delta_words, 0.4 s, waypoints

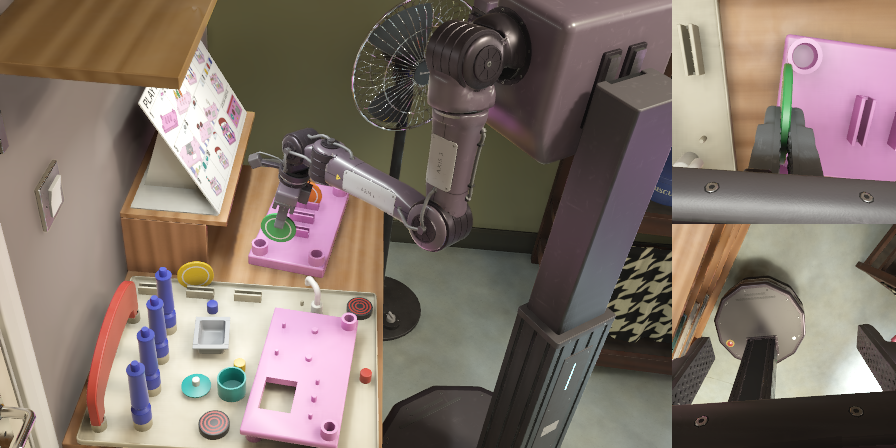R 404 775 1620, 0 100 0, 85 0 53, 110. L -48 1090 1338, -20 98 3, 16 0 99, 5. Base. Camera 1995, 4 63 77, 100 -7 0

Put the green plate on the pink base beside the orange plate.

R right 0 tipaway 0 L right 40 down 9 away 113 tipnear 1 cw 2 tipright 9 close 5 B500500500
